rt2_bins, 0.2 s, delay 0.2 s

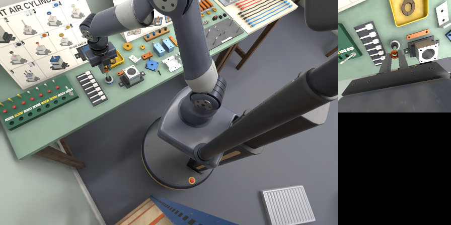R 494 72 905, 1 1 -100, -39 -92 -1, 21. Base. Camera 76 396 1608, 10 -40 -91, -85 -52 13

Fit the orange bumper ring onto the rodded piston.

0 128 128 126 128 128 128 207 128 128 128
